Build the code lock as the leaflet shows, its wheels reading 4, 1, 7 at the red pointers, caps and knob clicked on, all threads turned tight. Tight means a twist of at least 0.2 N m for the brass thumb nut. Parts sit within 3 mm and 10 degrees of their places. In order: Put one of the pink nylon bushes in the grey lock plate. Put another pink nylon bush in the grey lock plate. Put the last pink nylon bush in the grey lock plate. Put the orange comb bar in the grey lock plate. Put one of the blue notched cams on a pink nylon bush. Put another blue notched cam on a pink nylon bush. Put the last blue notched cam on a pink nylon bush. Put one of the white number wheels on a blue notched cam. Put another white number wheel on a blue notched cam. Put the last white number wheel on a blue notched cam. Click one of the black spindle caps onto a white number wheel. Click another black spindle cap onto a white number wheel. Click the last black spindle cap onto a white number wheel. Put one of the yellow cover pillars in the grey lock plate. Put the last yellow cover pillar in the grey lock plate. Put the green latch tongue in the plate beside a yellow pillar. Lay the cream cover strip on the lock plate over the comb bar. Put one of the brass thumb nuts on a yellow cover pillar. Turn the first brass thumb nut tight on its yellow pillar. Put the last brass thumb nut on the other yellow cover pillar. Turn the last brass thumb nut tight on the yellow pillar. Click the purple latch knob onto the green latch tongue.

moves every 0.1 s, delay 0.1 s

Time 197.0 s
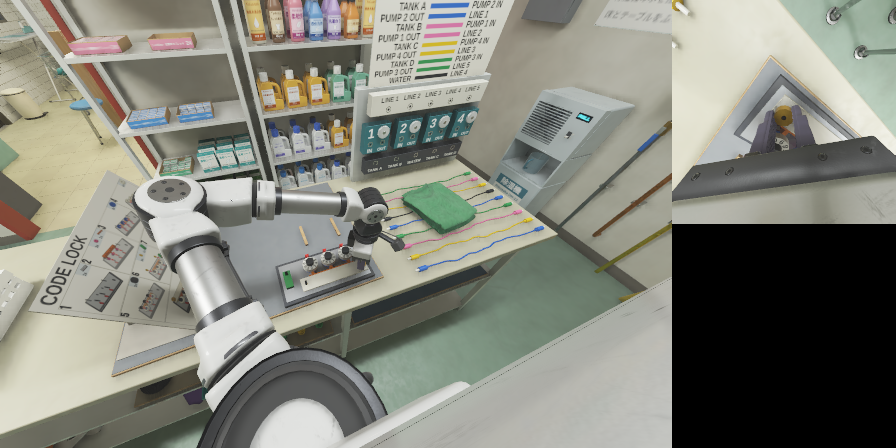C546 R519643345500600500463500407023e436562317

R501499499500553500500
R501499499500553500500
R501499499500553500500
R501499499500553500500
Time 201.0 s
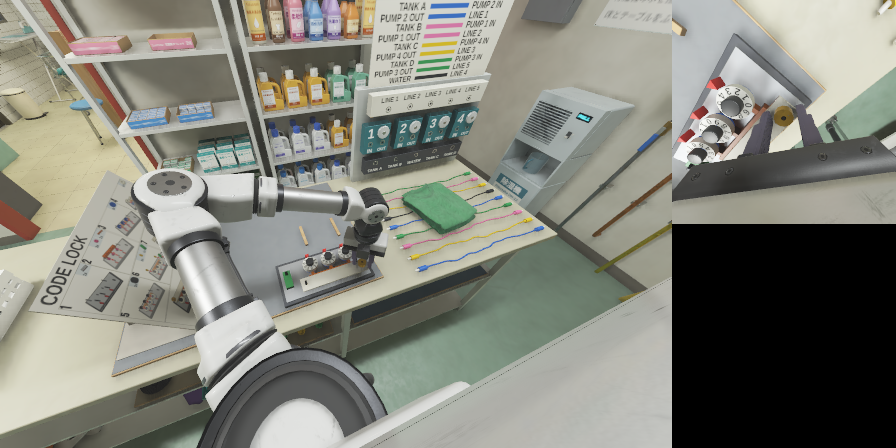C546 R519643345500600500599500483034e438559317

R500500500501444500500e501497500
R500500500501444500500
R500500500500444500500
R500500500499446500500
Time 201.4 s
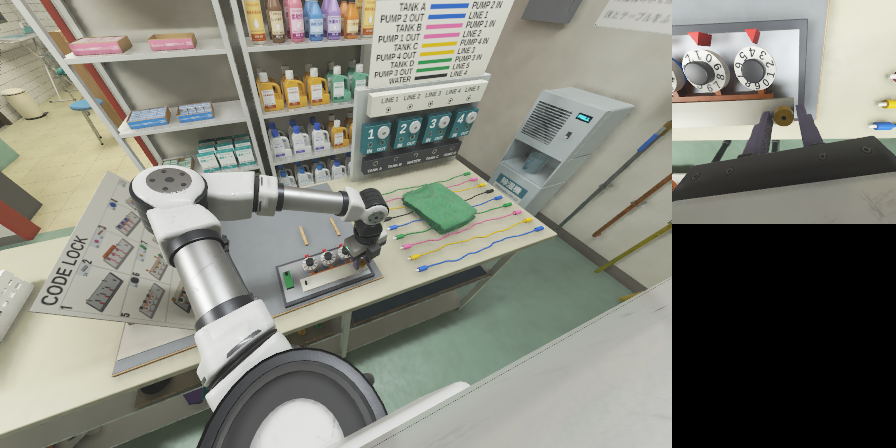C546 R519644345500600501580499561034e438557317

R500500500500454500500
R500500500500464500500
R500500500500480500500
R500500500500493500500
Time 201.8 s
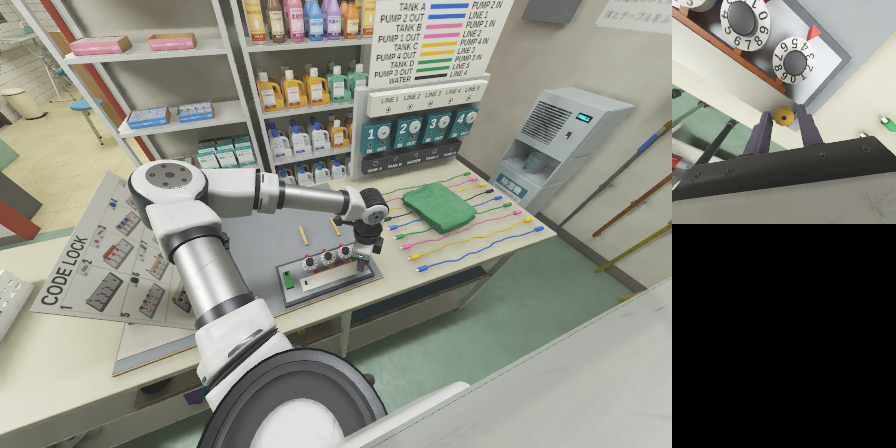C546 R519644345500600500530500595034e439555317

hold
R500500500500500500481
hold
hold
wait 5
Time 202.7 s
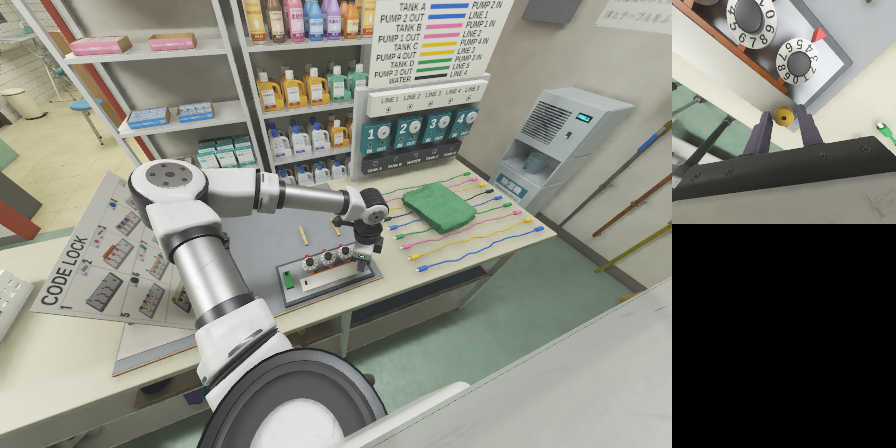C546 R519644345500600500528500596030e439555317

hold
hold
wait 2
R500500500500512500500
R500500500500526500500
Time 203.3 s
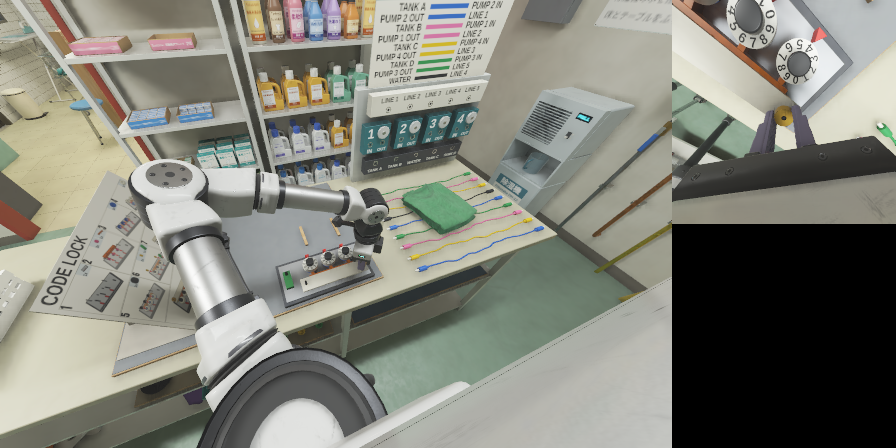C546 R519644345500600500529500596023e439555317

R500500500500540500490
R500500500500548500500
R500500500500552500500
R500500500500553500500
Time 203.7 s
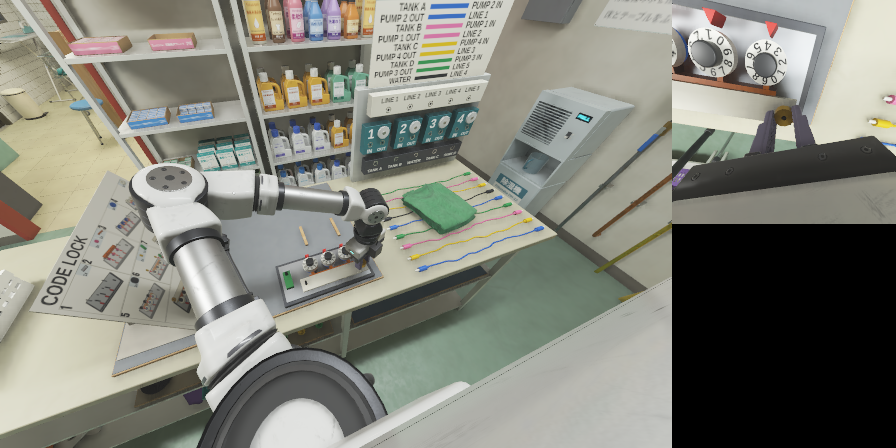C546 R519644345500600500579500562023e438556317

R500500500500553500500
R500500500500553500500
R500500500500553500500
R500500500500553500500
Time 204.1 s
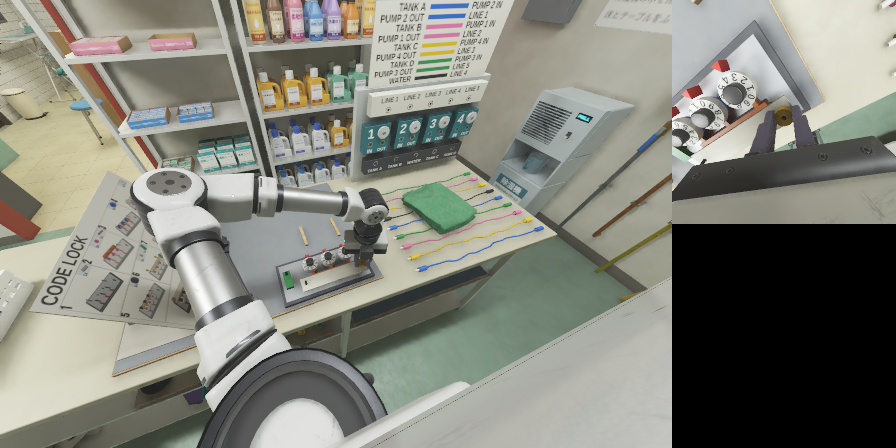C546 R519644345500600500599500489023e438558317

R501500500500553500500
R501499500500554500500
R501499500500554500500
R501499500500553500500
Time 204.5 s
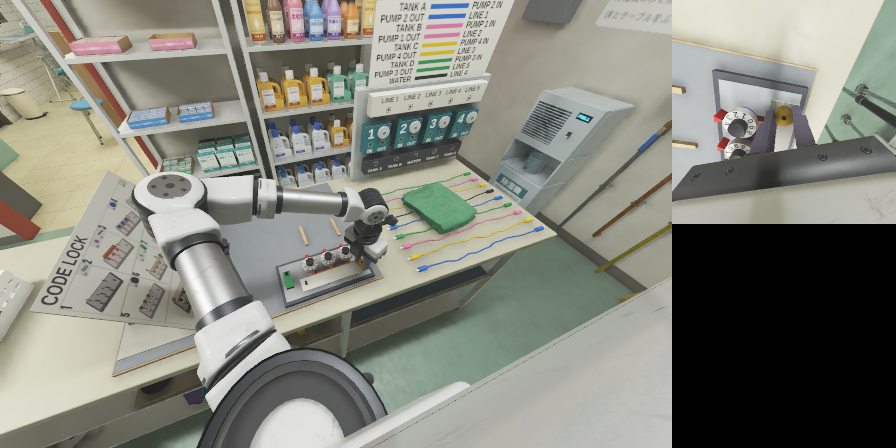C546 R519644345500600500563500422023e437560317

R501499500500553500500
R501499500500553500500
R501499500500553500500
R501499500500553500500
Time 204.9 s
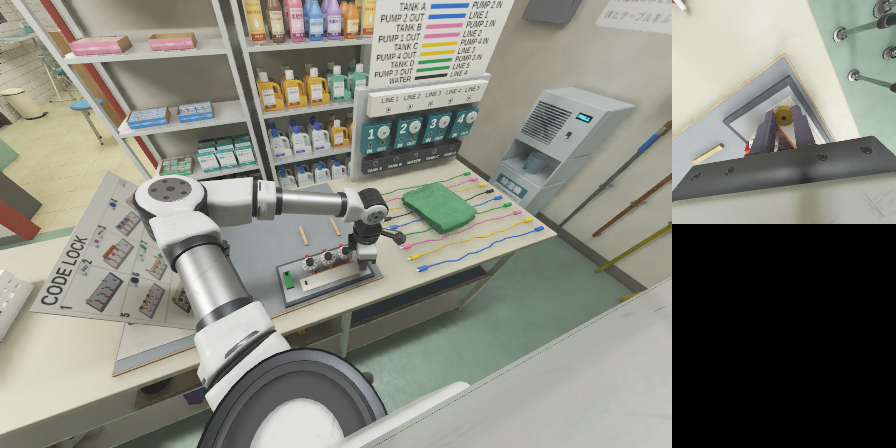C546 R519644345500600500491500400023e437562317

R501499500500553500500
R501499499500553500500
R501499499500553500500
R501499499500554500500
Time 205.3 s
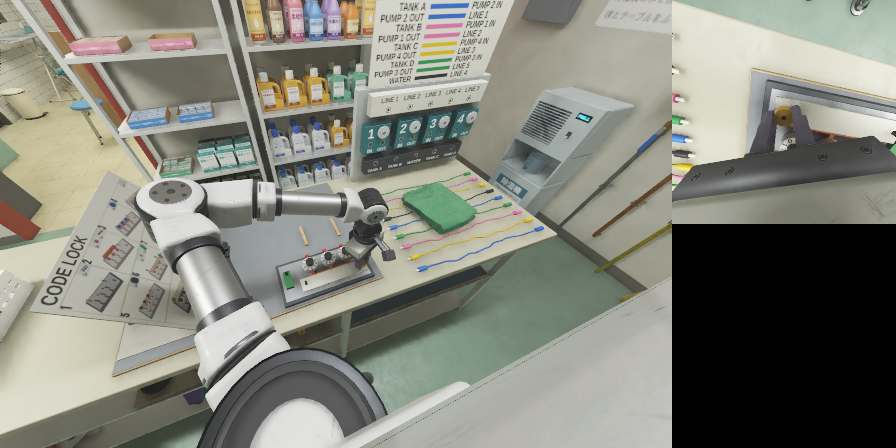C546 R519644345500600500424500435023e436563317

R501499499500554500500
R501499499500553500500
R501499499500553500500
R501499499500553500500
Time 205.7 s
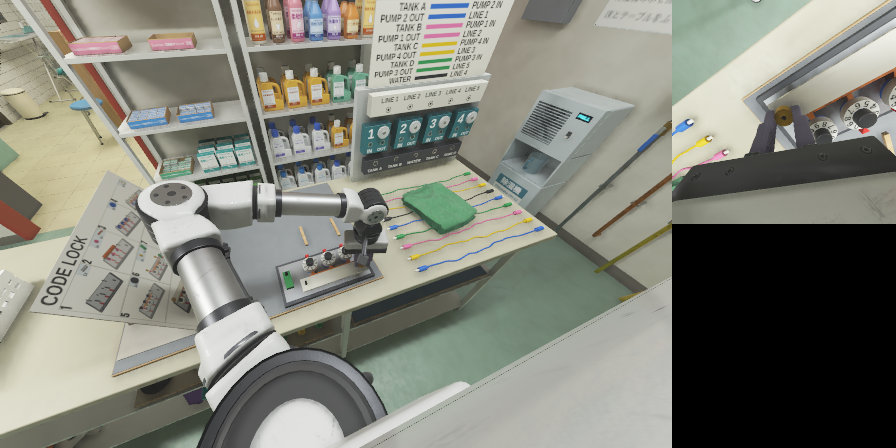C546 R519644345500600500400500507023e436564317

R501499499500553500500e499505500
R500499499500552500500
R500499499500544500500
R500499499500534500511
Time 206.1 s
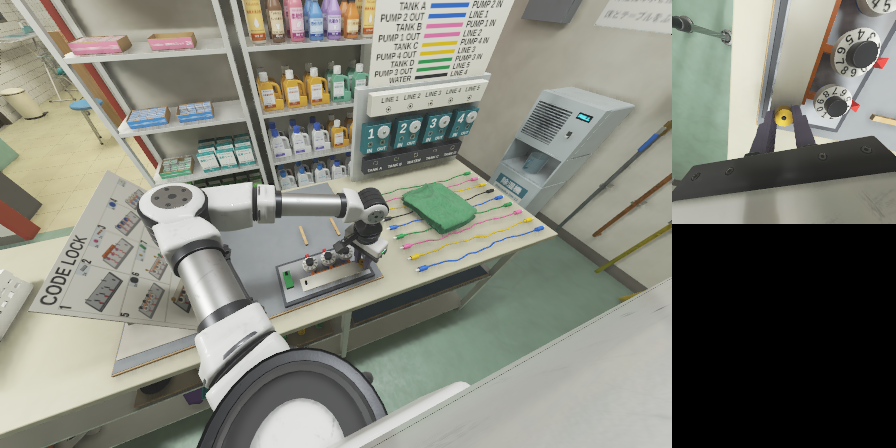C546 R519643345500600500433500574023e436565317

R500499499500519500500
R500499499500507500500
hold
R500500500500499500500
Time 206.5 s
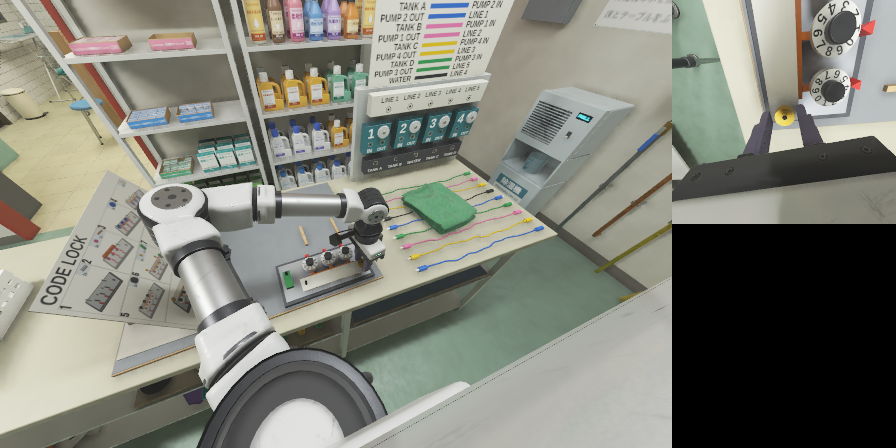C546 R519643345500600500452500588034e436566317

R500501501500494500500
R500501500500487500500
R500500500500478500500
R500500500500470500500
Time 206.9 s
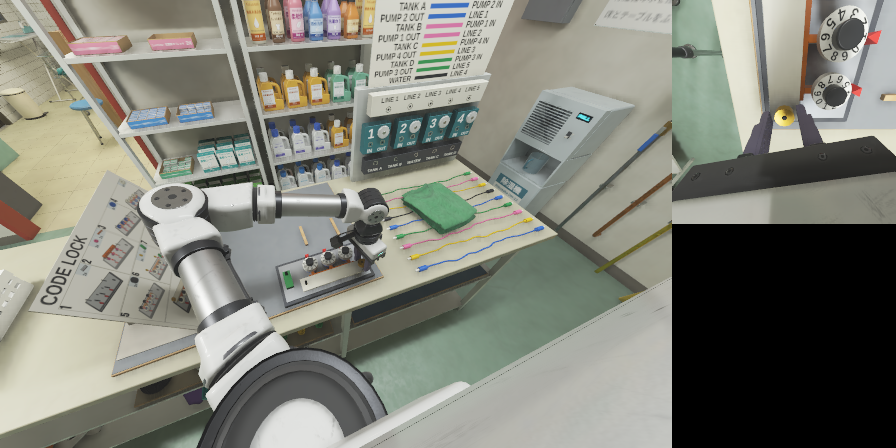C546 R519643345500600500441500581034e436566317

R500500500500459500500
R500500500500450500500
R500500500500445500500
R500500500500444500500
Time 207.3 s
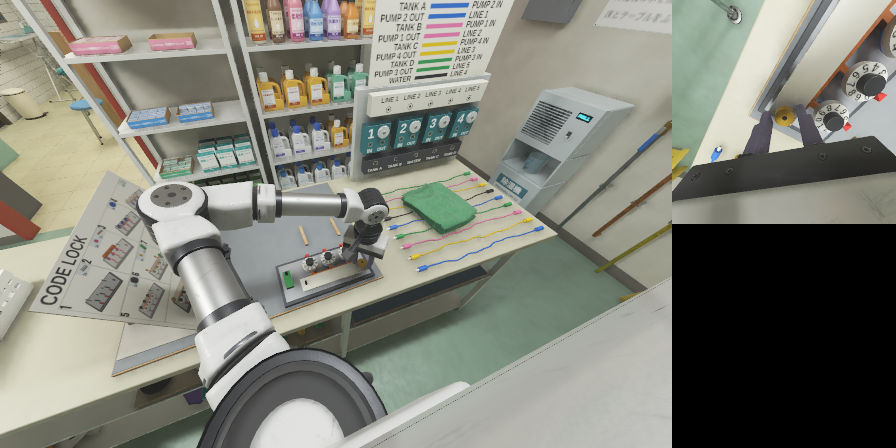C546 R519643345500600500405500530034e436565317

R500500500500444500500
R500500500500444500500
R500500500500444500500e500500500
R500500500500444500500
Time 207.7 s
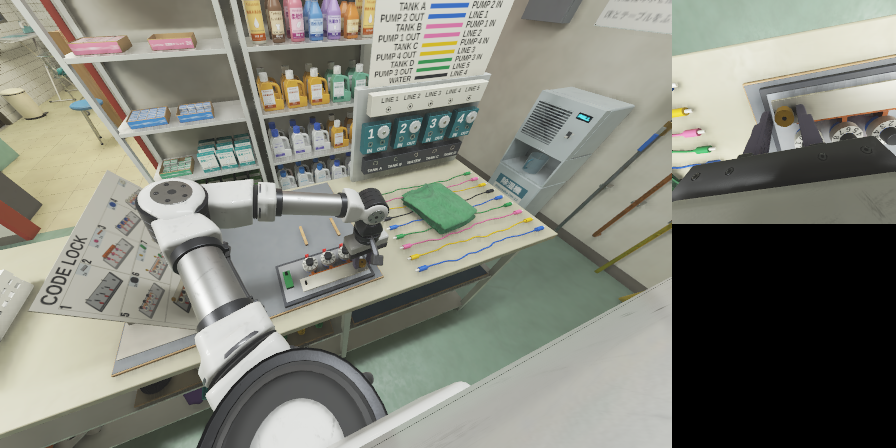C546 R519644345500600500413500451034e436563318

R500500500500444500500
R500500500500444500500
R500500500500444500500
R500500500500444500500
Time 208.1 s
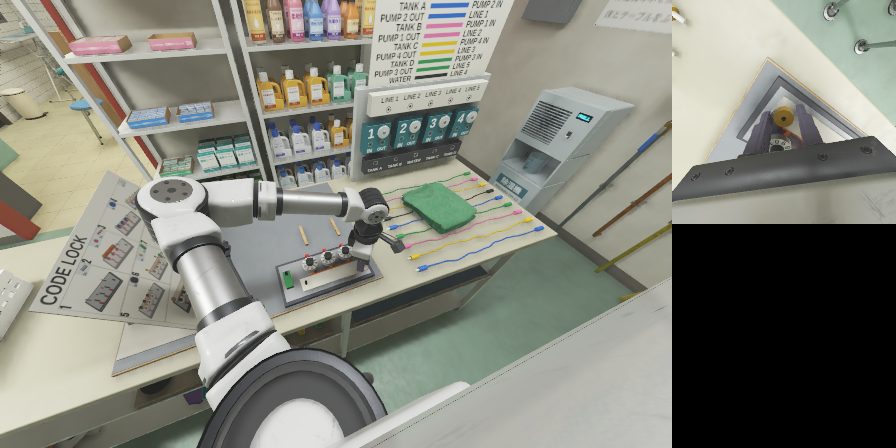C546 R519643345500600500476500403034e437562318

R500500500501444500500
R500500500501444500500
R500500500500444500500
R500500500500444500500e499501500
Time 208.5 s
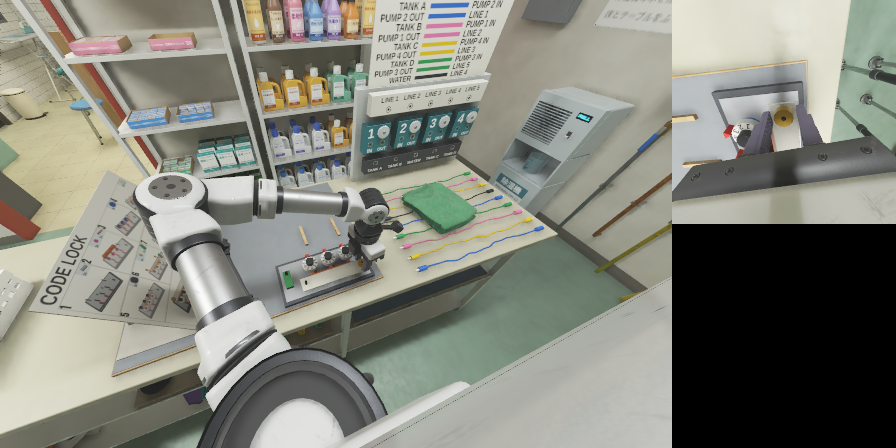C546 R519643345500600500555500416034e437561318

R500500500500444500500
R500500500500444500500
R500500500500444500500
R500500500501444500500
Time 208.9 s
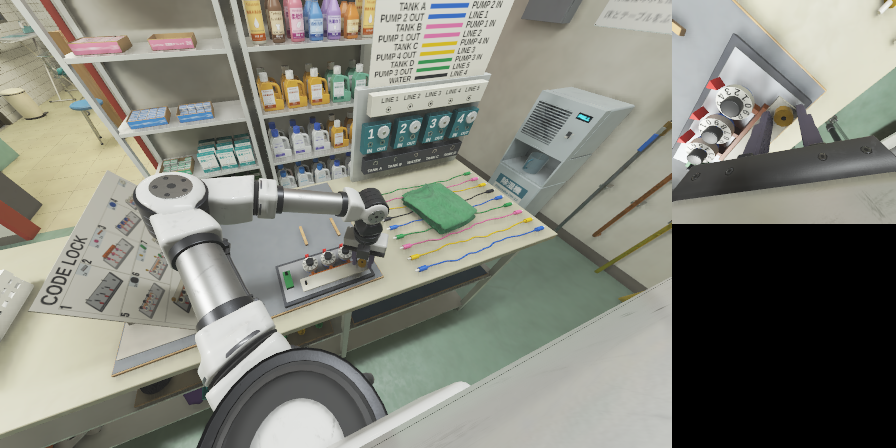C546 R519644345500600500599500483034e437560318

R500500500501444500500
R500500500500444500500
R500500500500444500500
R500500500500446500500
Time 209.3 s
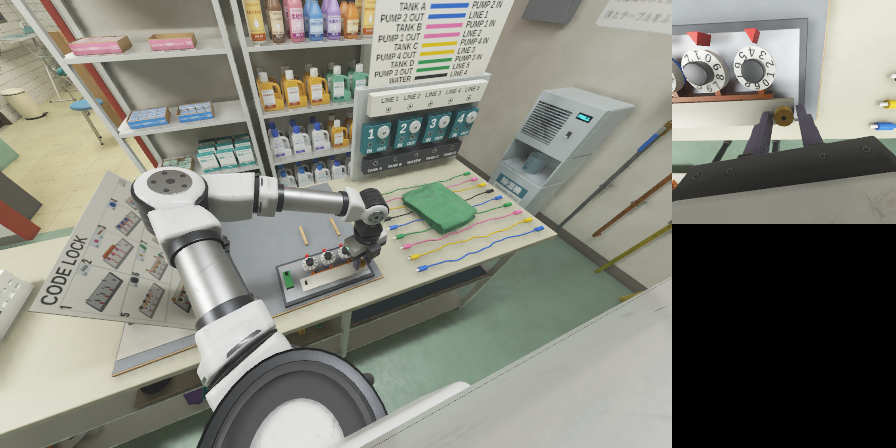C546 R519644345500600500580500560034e438558318

R500500500500454500500
R500500500500464500500
R500500500500479500500
hold
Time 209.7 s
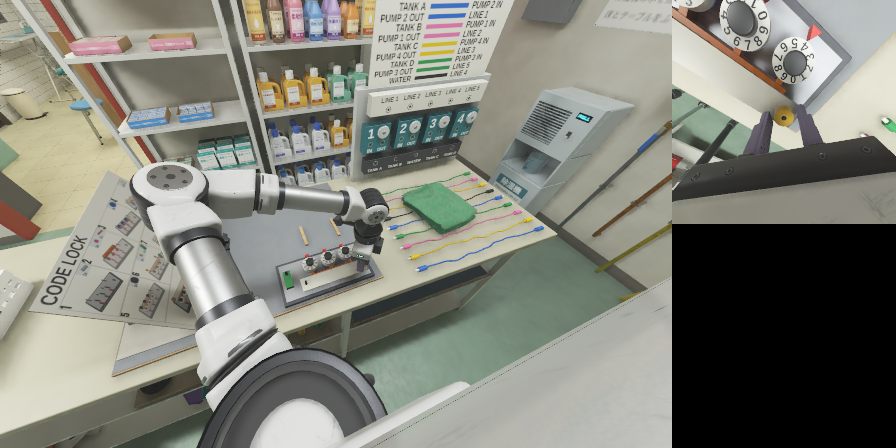C546 R519644345500600500530500595034e439556318

hold
R500500500500500500481
hold
hold
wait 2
